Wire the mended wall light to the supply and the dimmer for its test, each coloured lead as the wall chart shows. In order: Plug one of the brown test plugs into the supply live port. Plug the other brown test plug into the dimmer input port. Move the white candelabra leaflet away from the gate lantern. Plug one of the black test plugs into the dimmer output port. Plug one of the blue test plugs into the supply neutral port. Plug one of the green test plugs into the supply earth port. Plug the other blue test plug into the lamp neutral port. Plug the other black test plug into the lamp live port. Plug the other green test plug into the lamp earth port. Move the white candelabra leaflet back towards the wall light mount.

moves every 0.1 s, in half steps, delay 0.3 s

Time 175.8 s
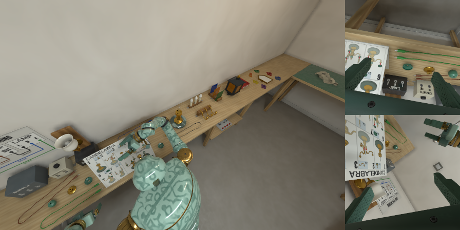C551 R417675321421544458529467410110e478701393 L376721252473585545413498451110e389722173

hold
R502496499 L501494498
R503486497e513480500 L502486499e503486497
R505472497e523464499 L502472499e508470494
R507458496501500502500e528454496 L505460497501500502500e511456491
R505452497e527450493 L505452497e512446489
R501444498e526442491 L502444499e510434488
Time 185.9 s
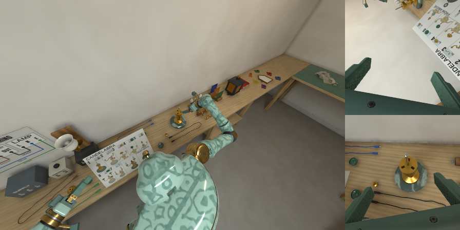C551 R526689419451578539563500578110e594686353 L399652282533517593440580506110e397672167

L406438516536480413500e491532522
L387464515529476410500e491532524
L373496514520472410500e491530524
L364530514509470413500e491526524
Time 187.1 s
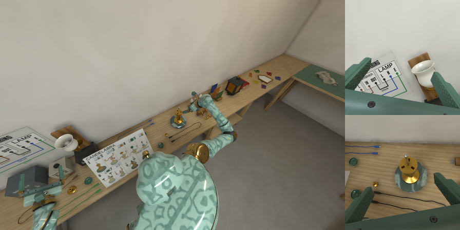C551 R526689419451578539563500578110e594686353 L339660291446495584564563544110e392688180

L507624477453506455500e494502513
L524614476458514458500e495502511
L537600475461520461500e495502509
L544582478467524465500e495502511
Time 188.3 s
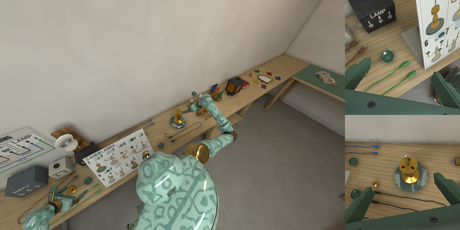C551 R526689419451578539563500578110e594686353 L352717277502581559598511482110e389690186

L519504493498512491500e499504504
L512502495
L507500498499504498500
hold
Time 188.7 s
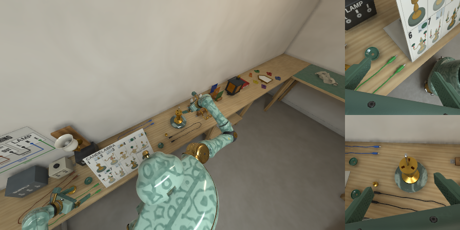C551 R526689419451578539563500578110e594686353 L357720275517582555595502468110e389690187

hold
hold
L499530502500500500460
L497560503500498500460
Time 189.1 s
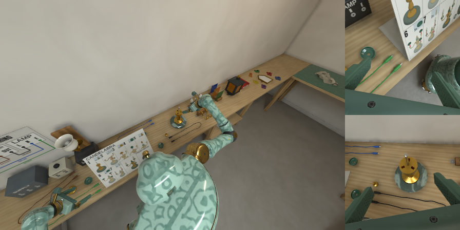C551 R526689419451578539563500578110e594686353 L359720274520582554594500466110e389690187

L498584508500498500460
L499592510500500500460
L506584514500500500463
L511564518
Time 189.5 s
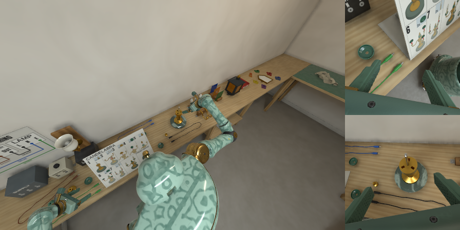C551 R526689419451578539563500578110e594686353 L358728275519582554594500466068e390693188

L509534511
L505512504
hold
hold
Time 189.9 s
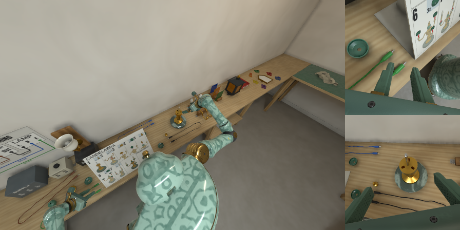C551 R526689419451578539563500578110e594686353 L360744278520582554594499466031e392701191

hold
hold
L500498500
hold
L500498500
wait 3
B502505497
B507514492
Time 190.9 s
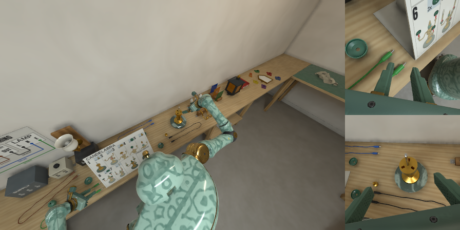C551 R526689419451578539563500578110e594686353 L360744278520582554594500466031e393702191

R497498497 B512524487
L495502496500500500500 B516533482
B520541477
B525549473
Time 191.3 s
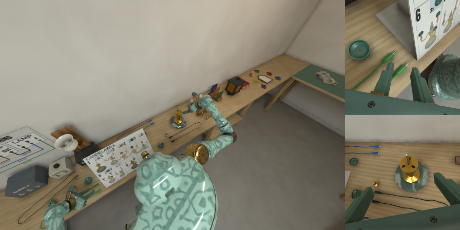C551 R525690417451578540564500577110e592686351 L357744279520582554594500465031e389702191

B528555470
B530559467
B531561466
B531561466
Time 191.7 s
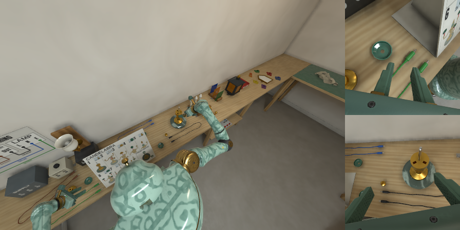C551 R518690407454578543569500572110e581687338 L340744281524582552591500459031e369701191

B531561466
B529558468
B527553470
B524547474
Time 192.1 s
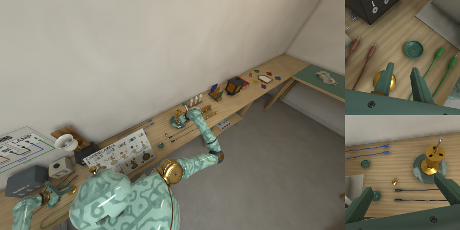C551 R506689394459578548576500565110e563687319 L317744286529582549586500450031e337701193

B520540478
B515531483
B511522488
B506511494
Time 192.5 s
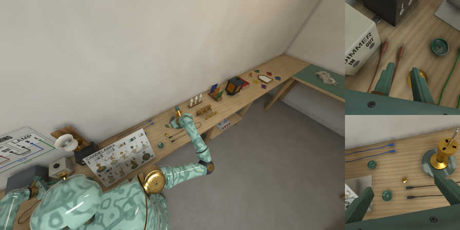C551 R495689384463578551581500558110e545687303 L298744292533582547582500443031e309701198

L504498501
hold
hold
hold
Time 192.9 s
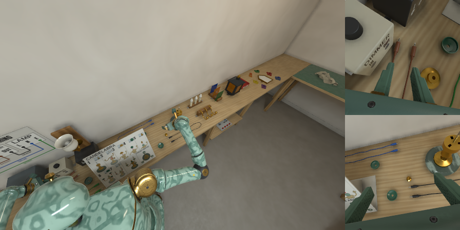C551 R490689380465578552583500556110e537687297 L291744295535582546580500440031e297701201

hold
hold
L504502501
L521518508
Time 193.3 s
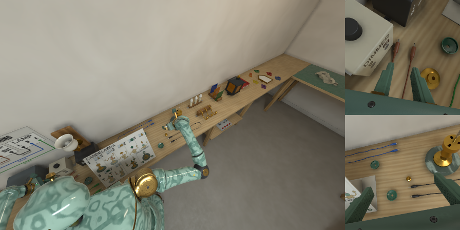C551 R491689380465578552583500556110e537687297 L291744295534582546580500440031e297702202

L539538516500502500500
L548548521500504500500
L550552523500504500500
L545552526500504500500
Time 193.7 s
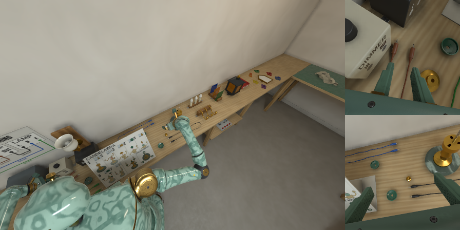C551 R491689380465578552583500556110e537686297 L294747296534582546580500440031e297702202

L539550524
L529542521500502500500
L518532516
L509522511
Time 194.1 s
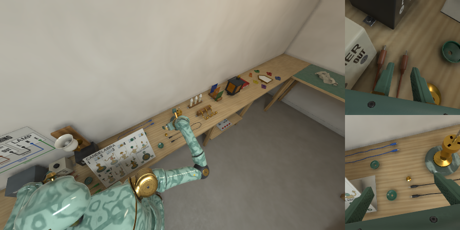C551 R491689380465578552583500556110e537687298 L304758301536582545578500437031e301709206

L505516506
L502502501
hold
hold
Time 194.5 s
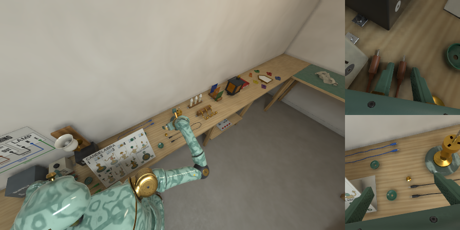C551 R491689380465578552583500556110e537687298 L307763304536582544578500437031e304713209

hold
hold
L501500502500500500469
L501500504
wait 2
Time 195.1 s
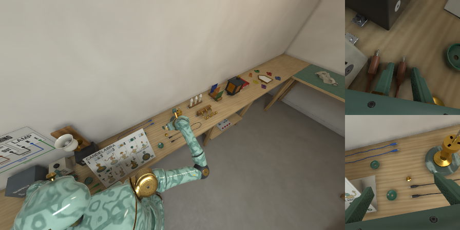C551 R491689380465578552583500556110e537687297 L307763304536582544578500437031e304713209

hold
hold
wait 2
L500502500
hold
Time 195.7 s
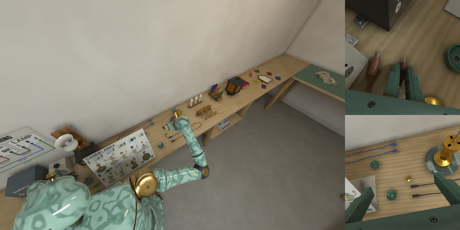C551 R491689380465578552583500556110e537687297 L307763304536582544578500437011e304713210

hold
L499478498
L497454495
L491428489500490500500
L482418478500478500500
L472426469501468498500
L465448464501462498500
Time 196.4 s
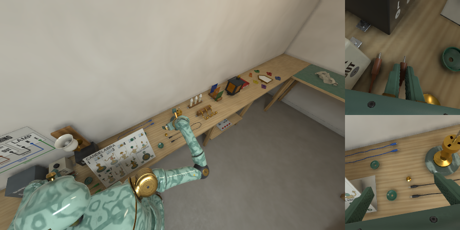C551 R491689380465578552583500556110e537687297 L307757304536582545578500438011e303711209

L461470461501460498500
L460482459500460500500
L460492459500462500500
L460498459500462500500
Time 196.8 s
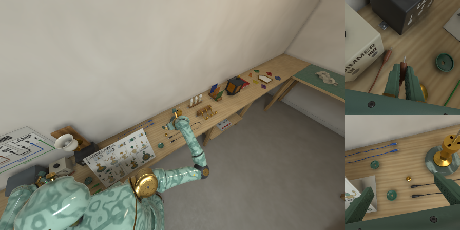C551 R491689380465578552583500556110e537687297 L300744297524582552591500459011e298703199

L458502458500462500500e504474451
L456506458500460500500
L456510460501460498500
L456510460500460500500
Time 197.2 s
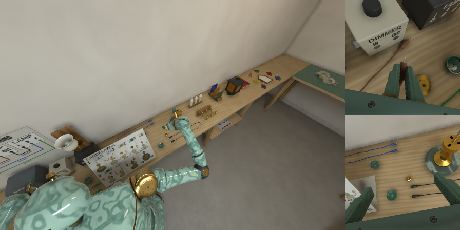C551 R491689380465578552583500556110e537687297 L292742289508582557599500486011e298696187

L453512461500462500500
L452516465500462500500
L449520468500460500500
L447522474500460500500
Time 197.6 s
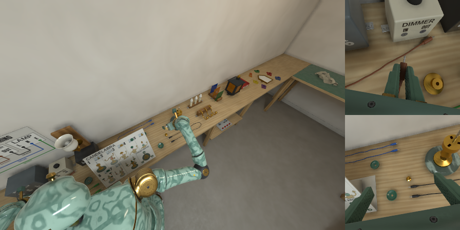C551 R491689380465578552583500556110e537687297 L283744280491582557599500515011e298690179

L441528489500460500500
L438532505500464500500
L448530522500478500500
L461524532
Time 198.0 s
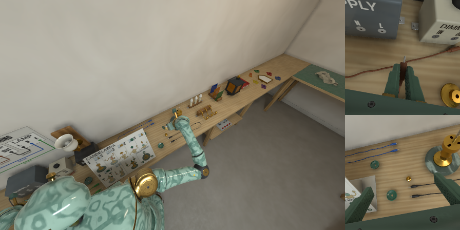C551 R491689380465578552583500556110e537687298 L272749274476582552591499543011e299689176

L479514523499498502500
L493504510
hold
hold
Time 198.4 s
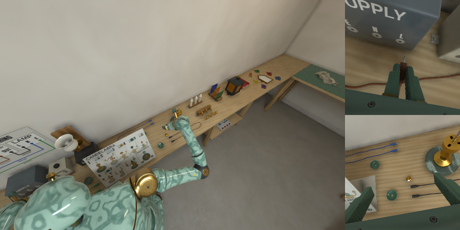C551 R491689380465578552583500556110e537687298 L262755278469582548584499554011e301699183

L491500503
L477500506
L474500509500502500500
L476500510
